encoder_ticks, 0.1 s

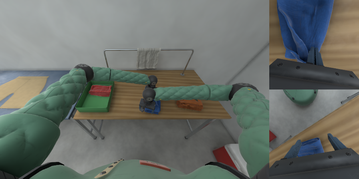R joints 68 43 -97 127 -117 83 -74, 530 -98 70, 0 0 -100, 33 94 0, 90. L joints 78 12 -104 89 -102 71 -119, 711 -157 32, -1 -4 -100, 34 94 -5, 2. Torso joints 771. Base. Head 0 46. Camera 146 -3 731, 69 0 -73, 0 -100 0
2824,2540,947,3497,722,2995,1207,90,2931,2183,862,3066,889,2854,694,2,771,0,0,2048,2048,2571

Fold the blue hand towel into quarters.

2824,2540,947,3497,722,2995,1207,90,2930,2183,862,3064,888,2853,693,6,771,0,0,2048,2048,2571
